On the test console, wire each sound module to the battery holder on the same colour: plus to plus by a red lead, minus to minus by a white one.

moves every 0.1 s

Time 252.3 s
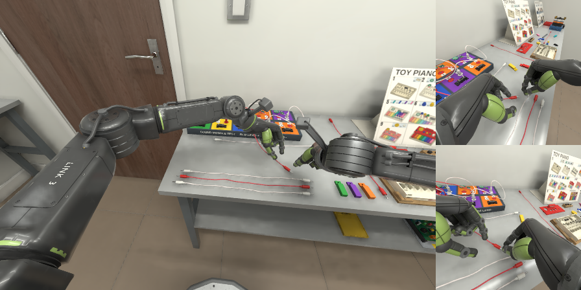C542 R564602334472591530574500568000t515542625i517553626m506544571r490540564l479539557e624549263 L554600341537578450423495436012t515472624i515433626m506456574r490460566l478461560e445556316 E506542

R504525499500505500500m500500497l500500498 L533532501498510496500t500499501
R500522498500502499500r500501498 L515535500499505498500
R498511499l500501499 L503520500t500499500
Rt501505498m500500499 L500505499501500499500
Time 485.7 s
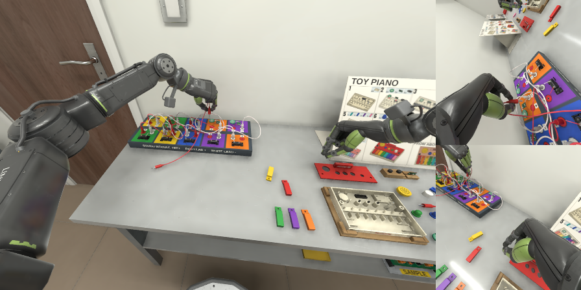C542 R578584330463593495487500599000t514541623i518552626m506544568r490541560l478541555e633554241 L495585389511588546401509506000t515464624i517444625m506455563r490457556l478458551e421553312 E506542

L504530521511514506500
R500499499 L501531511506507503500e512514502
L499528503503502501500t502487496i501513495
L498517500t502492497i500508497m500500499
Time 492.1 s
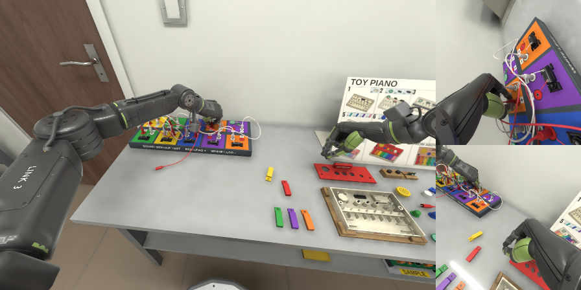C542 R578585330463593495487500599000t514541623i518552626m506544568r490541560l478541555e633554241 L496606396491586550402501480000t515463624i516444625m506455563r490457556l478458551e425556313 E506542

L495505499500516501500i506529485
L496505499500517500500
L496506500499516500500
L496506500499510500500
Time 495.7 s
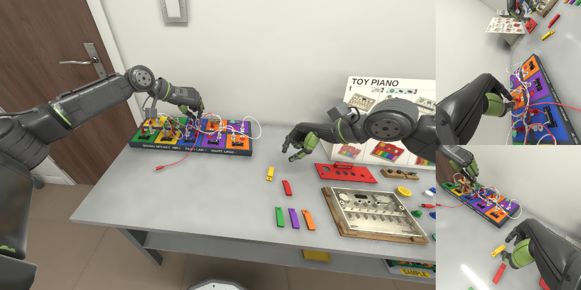C542 R549587333457590491481501598011t514528624i516565626m506544574r490540565l478539559e628553258 L481586377513592538403520485000t515461625i516444626m507457574r490460566l478461559e401553301 E506542

R442506505499497504500t501500501e478501540 L475491476488474489500e467488472
R441505505499497504500e475502540 L475489476488474489500t501494498i501506498m500500499r500500499l500500499
R441507505499497504500t500501500e472503539 L475493476488474489500m500500497r500500497l501499498
R441506505499497504500t500501500e467504539 L475494477489474489500t501494498i501505498
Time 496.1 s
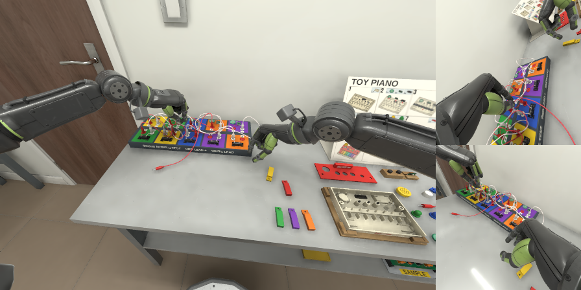C542 R524591335453587486477503597012t515528624i516566626m506544574r490540566l478539560e617554275 L470583367515595528420528446000t515458625i517447626m507456573r490460564l479461558e388549289 E506542

R441506505499497504500t500501500 L476499477489474489500t500494498m500500497r500499497l500499498
R441506505499497504500 L477503477488474489500m500500497l500500498
R442505505499497504500e460505532 L478508477488474489500r500499498
R442506505499497504500e458504529 L478512478488474489500
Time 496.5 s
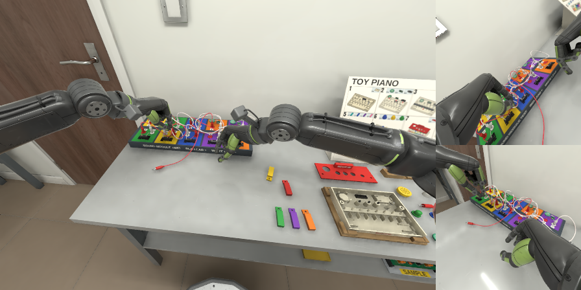C542 R498593337449584481472504596011t515529624i516566626m506544574r490540566l478539560e601557291 L460584357521596519452527417000t515458624i517447626m507456569r490459561l479460556e379550277 E506542

R442506505500497504500 L479516478489474489500l500500499
R442506505500497504500 L479519478489474490500t501495498
R442505505499497505500 L480520478488474490500
R443506505499497505500e450508515 L480521478488474489500i500505498m500500499
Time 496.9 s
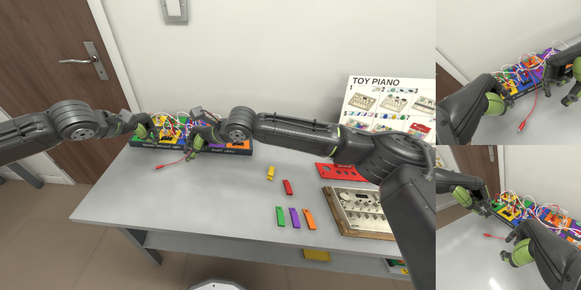C542 R473595339445580477466504594011t515529624i516566626m506544574r490540566l478539560e581560301 L450591348530595514491517402000t515458624i517447626m507456569r490459561l478460555e374553268 E506542

R444508505499497504500e449508511 L480523478489474489500
R448513505499497503500e450511507 L480527479490475490500t500496499i501504499
R465525503500498503500e466518502 L486535485492482493500t500496498
R483532502 L493537492495490497500
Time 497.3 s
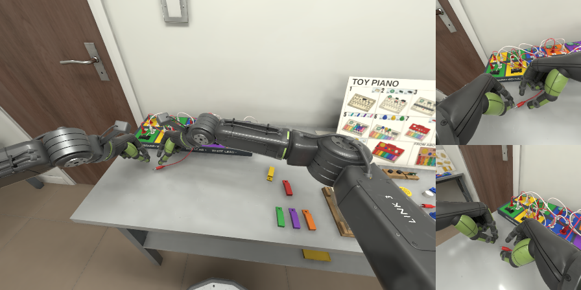C542 R452603341442577473462504592011t515529624i516566626m506544574r490540566l478539560e562565304 L443604340539591512526502404000t515458624i517447626m507456568r490459561l478460555e372556260 E506542

R496523501 L499524496
hold
L501499499500500500500
hold
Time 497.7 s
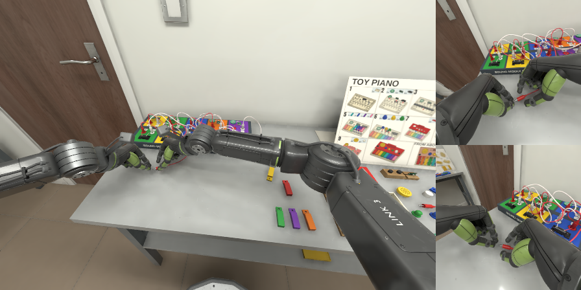C542 R450609341442577473462503593011t515529624i516566626m506544574r490540566l478539560e560569303 L442610339539591512530500404000t515458624i517447626m507456568r490459561l478460555e371557260 E506542

hold
hold
R502499500 Li500503499
L502498500
R502499499
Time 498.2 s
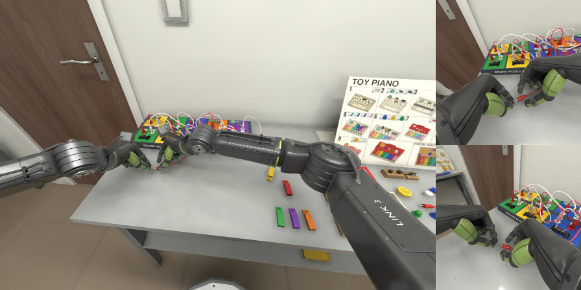C542 R450609342442577474462503593011t515529624i516566626m506544574r490540566l478539560e560569304 L442610340539591512529500404000t515458624i517447626m507456568r490459561l478460555e372557260 E506542

hold
hold
Rt500501500
R500501501 L502502501
R498506504500499500500 L505508504500499500500i501503499
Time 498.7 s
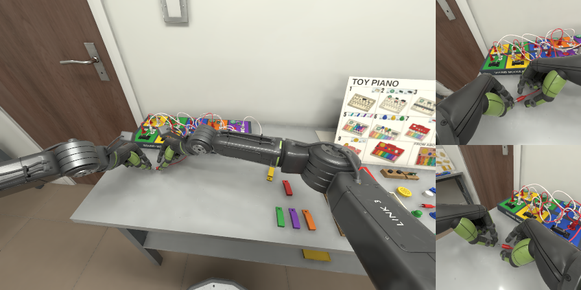C542 R450609342442577474462503593010t515529624i516566626m506544574r490540566l478539560e560569304 L442610340539591512530500404000t515458624i517447626m507456568r490459561l478460555e372557261 E506542

R497510505 L506511505t501496499
R498509503 L504510503
R500507500 L502507500
R501506499 L501506499
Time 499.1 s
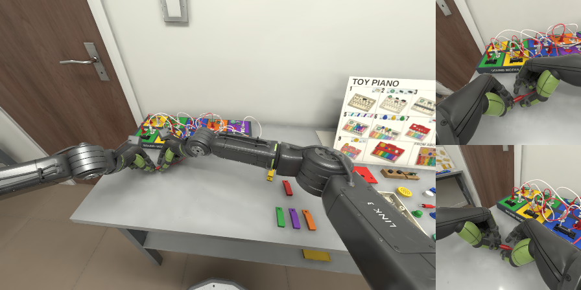C542 R449613343442577473461503592010t515530624i516566626m506544574r490540566l478539560e558572303 L444615341539591512530500405000t515458624i517447626m507456568r490459561l478460555e373558264 E506542

R501504499 L501505499
Lt500497499i500503499
Ri499500500 Lt500496499i500503499
Ri499499500 Li500504499
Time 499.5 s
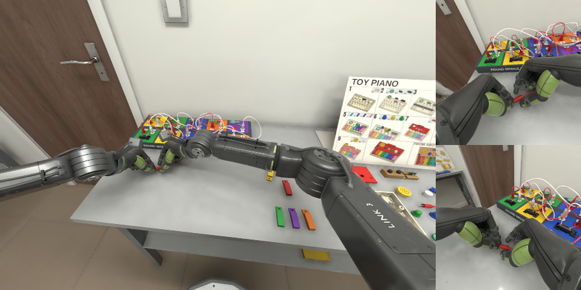C542 R449614344441577473461503592010t515530624i516565626m506544574r490540566l478539560e558573303 L444616342539591512530500405000t515456623i517447626m507456568r490459561l478460555e373558264 E506542

hold
Rt500505500i500494500
R500501499i500493500
Rt500505500i501493500 Lt500496499
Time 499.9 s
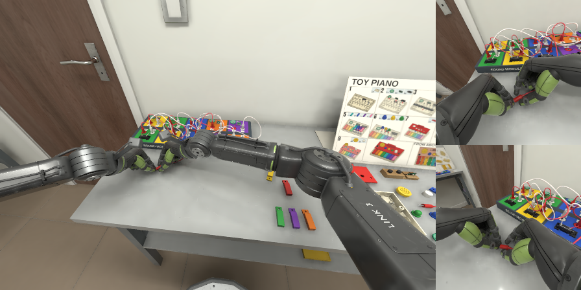C542 R449614344441577473461503592003t515533625i516560626m506544574r490540566l478539560e558573303 L444616342539591512530500405000t515456624i517447626m507456568r490459561l478460555e373558264 E506542

R501500499i501493500 Lt500495499i500505498
R501500499t500499500i501493500
Rt500502500i500496499
Rt500509498i501490497m500500499r500500499l501500499 Lt500496499
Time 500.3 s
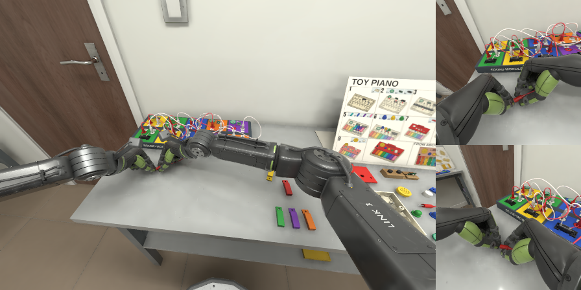C542 R449614344442577473462503592002t515533625i516556627m506544574r490540566l478539560e557573303 L444616342539591512530500405000t515456624i516447626m507456568r490459561l478460555e373558264 E506542

Rt501515496i502486495m500500497r500500497l501500497
Rt501516495i503484494
Rt501516495m500500497r500500497l501500497
Rm500500497r500500497
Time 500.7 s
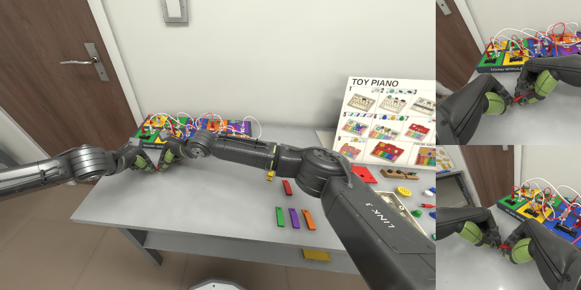C542 R449614343442577473462503592000t516535625i517556626m506544571r490540563l479539556e557573303 L444616342539591512530500405000t515456624i516448625m507456568r490459561l478460555e373558264 E506542

Rt501518494i503482493m500500497r500500497l501500498 L497494498t500493498i501508498
R501498499m500500497r500500497l500500498 L490481495
R501490499i501481492m500500497r500500497l500500498 L480468497500503500500
R501476499m500500497l500500498 L471462501500508501500t501495498i501507498m500500501
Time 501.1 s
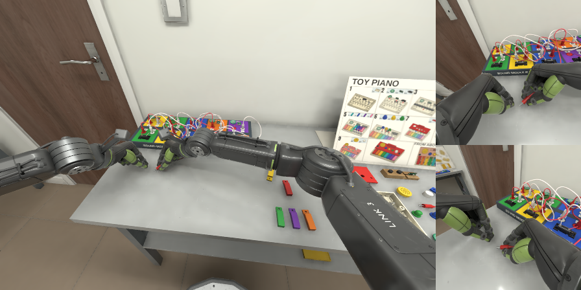C542 R449612343442577473462503592000t513536625i516555626m506544567r490540559l479539553e558572303 L438607341539592511527499404000t514457625i516447626m507456568r490459561l478460555e371557259 E506542

R502464500501499500500t503513496i501486495m500500497r500501497l500501498e503479503 L465459507501513501500t501494498r500500501l501500501
R506461501502497499500t503509498i502490497m500500497e505475503 L462458511501516501500t501492497i501508497m500500501
R517465506507493496500t503510497i502489496m500501498l500501499 L459458513501517501500t502490497i502509497
R531475512514487492500t503509497i501489496r499502500l500501500 L459458513500517502500t502488496i502511496m500500499r500500499l500500499
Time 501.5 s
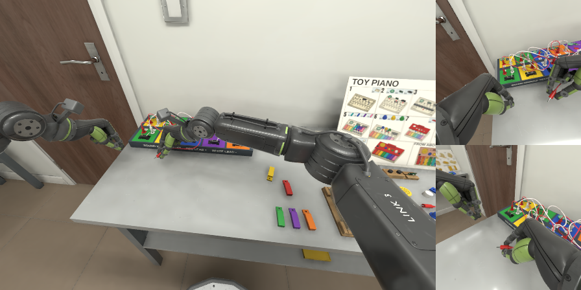C542 R454597345447581475455498589000t513535625i516555626m506545563r490541557l479540552e561563304 L420590346539592502506500400000t514457625i517447626m507456569r490459562l479460556e370556251 E506542

R541483516518483490500t503512497i502488496r499502500l500501500 L469466509501514502500t502489496m500500497r500500497l500500498
R545488516519481489500t503510497i502490497 L486483503501508501500t501496498i501504498
R546490516520481488500m500500501 Lt501497498m500499499l500499499
R545490516521481488500t502510497 Lm500500501r500500501
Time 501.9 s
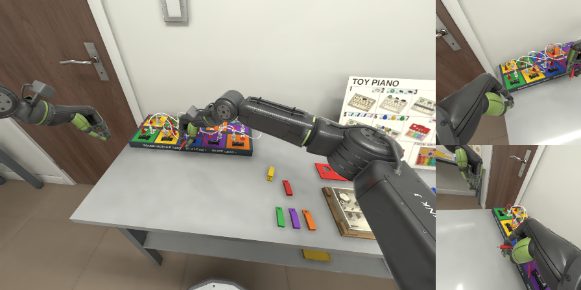C542 R474593353467594490432484571000t514535625i517556627m506545564r490543557l478541552e572559303 L414584348538593499496500400000t515457624i517447626m507456566r490459559l478460554e370555252 E506542

R545492516521481488500 L501499499l500500501
R546493516520481488500
R546493516520481488500e521497494 Lm500500501
R547492515520480488500e520496494 Li500504499
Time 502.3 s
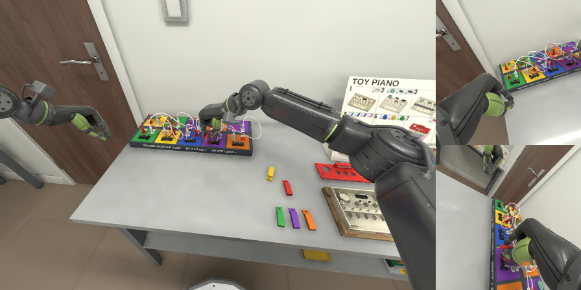C542 R493590361483598513412480543000t513535625i517556627m506545564r490543557l478541552e581558300 L414584348538593499496500400000t515458624i517447626m507456568r490459560l478460555e369555252 E506542

R547492515520480488500e521499492
R547494515520481488500e520500492
R547495515521481488500
R546494515521481488500
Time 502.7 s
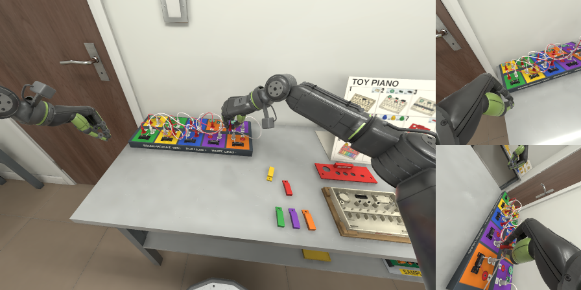C542 R514588369493592539401487511000t513535625i517556627m506545564r490543557l478541552e591558297 L414584348538593499496500400000t515458624i517446626m507456568r490459560l478460555e369555252 E506542

R542502514518483489500
R533512511514486492500
R522522507509491494500 Lt501497499
R510527503 Li501504499
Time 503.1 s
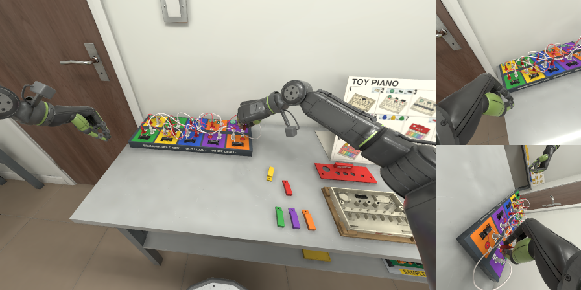C542 R526594374494584554400498493000t513535625i517556627m506545564r490543557l478541552e596563293 L414584348538593499496500400000t515458624i517447626m507456568r490459560l478460555e369555252 E506542

R503523500501499499500
hold
hold
hold
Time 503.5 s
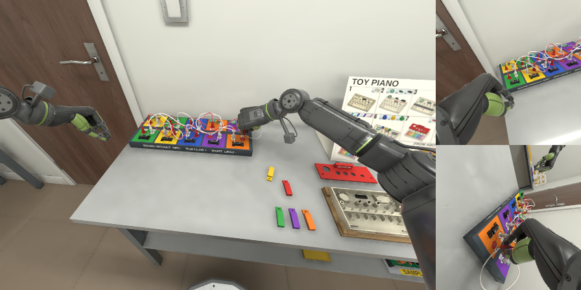C542 R526599375494584554400498493000t513535625i517556627m506545564r490543557l478541552e596566293 L414584348538593499496500400000t515458624i517447626m507456568r490459560l478460555e369555252 E506542

hold
R500503499500500506500
R500506499499500511500e505512495
R502506499499500509500i501488496
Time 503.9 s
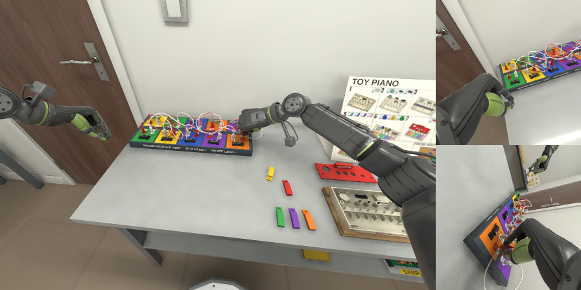C542 R526600374487584553401489493000t513535625i517556627m506545564r490543557l478541552e597569292 L414584348538593499496500400000t515458624i517447626m507456568r490459560l478460555e369555252 E506542

R501502499500500504500i501489496 Li500503499
R500501499
R500501499
R501502499
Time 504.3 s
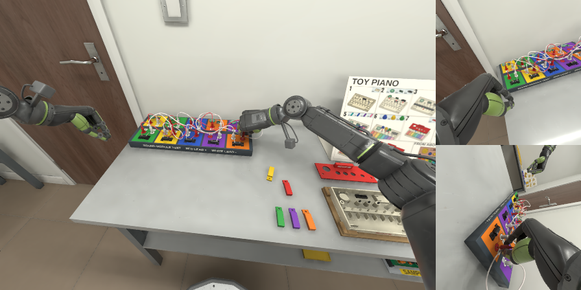C542 R525601374485583553401487493000t513535625i516556626m506545564r490543557l478541552e598570291 L414584348538593499496500400000t515458624i517447626m507456568r490459560l478460555e369555252 E506542

R501502499 Lt500497498
R501501499
hold
hold
R500500499500501494500t503511497i502488496
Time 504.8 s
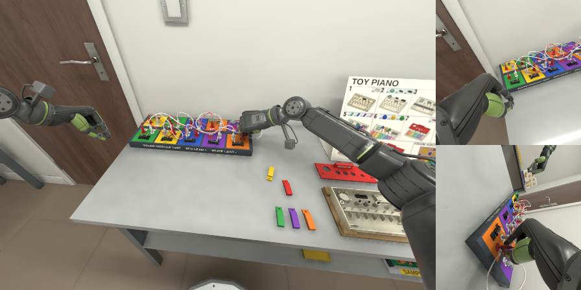C542 R525602374485583553401487493000t513535625i516556626m506545564r490543557l478541552e598570291 L414584348538593499496500400000t514458623i517447626m507456568r490459560l478460555e369555253 E506542

R499501499501503489500t503514496i502485495
R499501499501505491500t503515495i502484494m500500499r500500499
R500501499500505497500t503516495i503483493
R502501499500506500500t503519494i504480492
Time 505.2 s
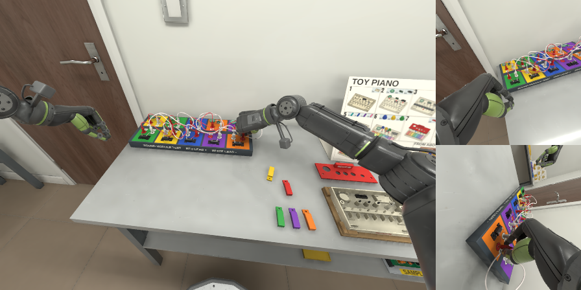C542 R525602374497584554400498498000t513535625i516555626m506545564r490543557l478541552e597567293 L414584348538593499496500400000t514458623i517447626m507456568r490459560l478460555e370555253 E506542

R502502499500506500500t503521492i504478490m500500499l500501499
Rt504524491i505475489r500501499
Rt504526489i505473487
Rt505528488i506470485
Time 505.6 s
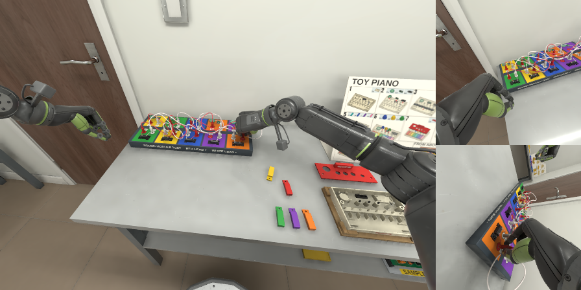C542 R525602374500584555400498503000t513536624i516555626m506545563r490543556l478542551e598566292 L414584348538593499496500400000t514458623i517447626m507456568r490459560l478460555e370555253 E506542

hold
R503501500500502500500
R502502500500508500500
R502502500500514500500
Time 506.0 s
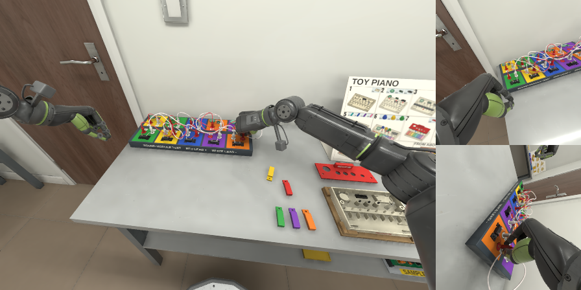C542 R525602374502584555400497508000t512536624i516555626m506545563r490543556l478542551e598566292 L414584348538593499496500400000t514458623i517447626m507456568r490459560l478460555e369555253 E506542

R502502499500511500500
hold
hold
hold
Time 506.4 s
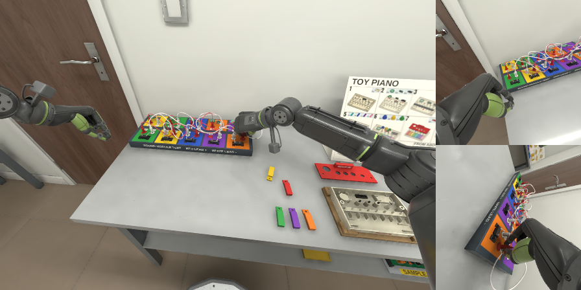C542 R525602374507584554402497517000t512536624i516555626m506545563r490543556l478542551e598565292 L414584348538593499496500400000t514458623i517447626m507456568r490459560l478460555e370555253 E506542

R504502500499496499500
R504502500499491499500
R504501500500489500500
R504501500500488500500
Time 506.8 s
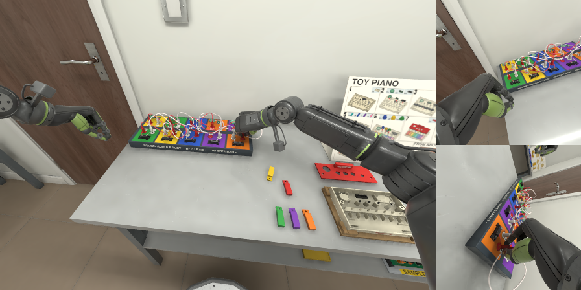C542 R525602374502584555400498507000t513536624i516555626m506545563r490543556l478542551e598566292 L414584348538593499496500400000t514458623i517447626m507456568r490459560l478460555e370555253 E506542

R504501500499488500500
R503501500499490500500
R503502500500498500500e499499501
R502503500500506499500e503495498
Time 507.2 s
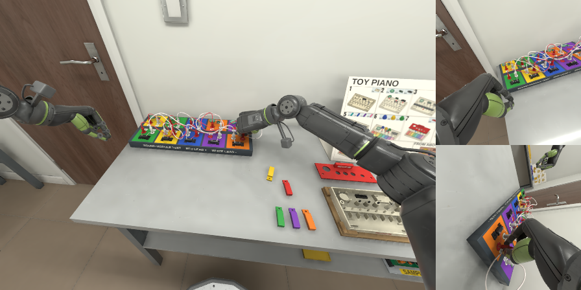C542 R525603375495584554400497495000t512536624i516555626m506545563r490543556l478542551e597567293 L414584348538593499496500400000t514458623i517447626m507456568r490459560l478460555e369555253 E506542

R502503500500510499500
R502504500500510500500
R502502500500507500500
R503502499
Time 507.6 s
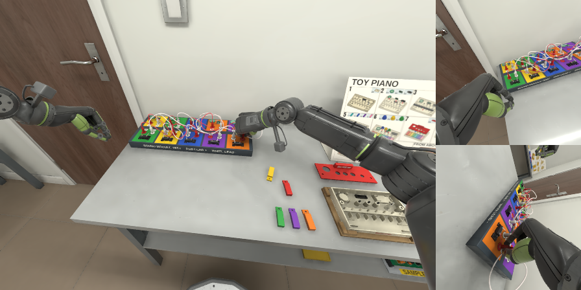C542 R525603375502584554400498508000t513536624i516555626m506545563r490543556l478542551e598566292 L414585348538593499496500400000t514458623i517447626m507456568r490459560l478460555e370555253 E506542

hold
hold
R503502500500495500500t506529487
R504503500500489500500t506530487i506469484 Li501504499
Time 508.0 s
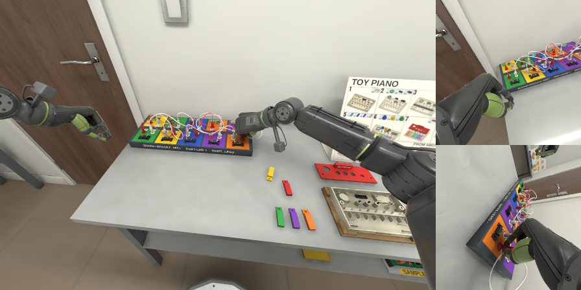C542 R525604375501584555400498506000t513536624i516555626m506545563r490543556l478542551e598566292 L414585348538593499496500400000t514458623i517447626m507456568r490459560l478460555e370555253 E506542

R505504500499486500500t506531486
R505505500499484499500
R505506500500484499500 Li500503499
R506506501500485500500
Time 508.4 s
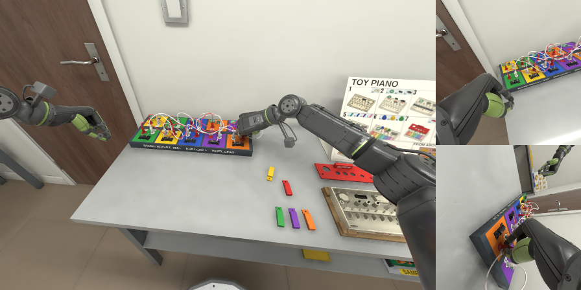C542 R526604375489584554401498484000t512537624i516556626m506545563r490543556l478542551e595569294 L414584348538593499496500400000t514459623i518447626m507456568r490459560l478460555e370555253 E506542

R505506500499490500500 Lt501496499
hold
hold
hold
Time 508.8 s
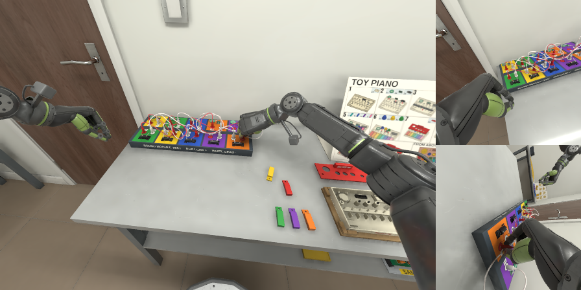C542 R526604375484584553403497475000t512537624i516556626m506545563r490543556l478542551e594570294 L414584348538593499496500400000t515458623i517447626m507456568r490459560l478460555e370555253 E506542

R505508502500493499500t507532485i507466482
R507511502499486499500t507533484i507465481
R508513502499483499500i507464480
R508514503499484499500t508533484
